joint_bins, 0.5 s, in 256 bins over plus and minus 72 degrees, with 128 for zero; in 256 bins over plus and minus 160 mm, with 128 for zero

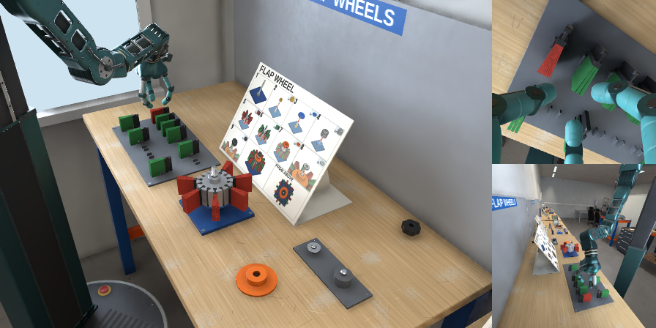R joints -86 25 69 34 -73 120, 54 483 102, 0 0 -100, 79 -61 0, 40, tips 0 -29 152, 25 14 152, -24 14 152. Torso joints 832. Base. Camera 833 -650 765, -31 77 -56, 93 37 0

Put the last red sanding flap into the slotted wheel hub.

124 139 97 132 144 116 69 128 128 128 128 128 128 128 128 128 128 128 128 128
